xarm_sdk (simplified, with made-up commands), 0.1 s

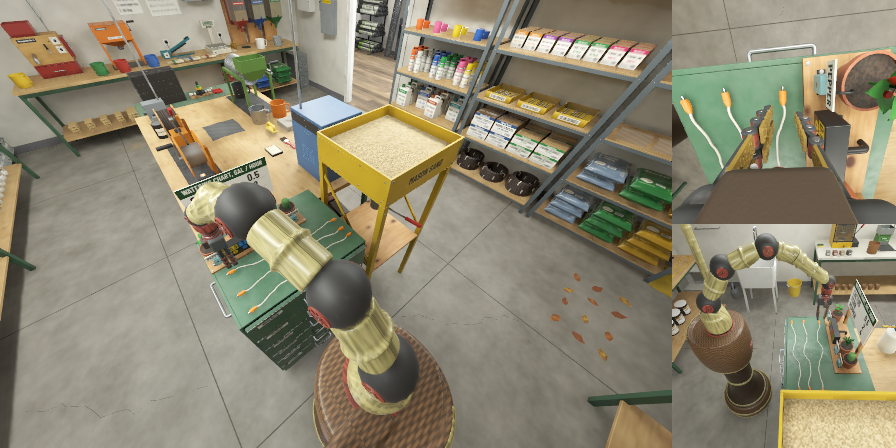R 711 167 89, -1 0 -100, 100 -5 -1, 34. Base. Camera 42 145 906, 50 -42 -76, -63 -77 1
arm.set_servo_cartesian([710.9, 166.7, 88.7, -179.6, 0.0, 87.0])
arm.set_gripper_position(220)
base.move(0.0, 0.0, 0.0)

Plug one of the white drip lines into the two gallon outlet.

arm.set_servo_cartesian([710.1, 166.9, 78.9, -179.5, 0.0, 86.9])
base.move(0.1, 0.0, 0.0)
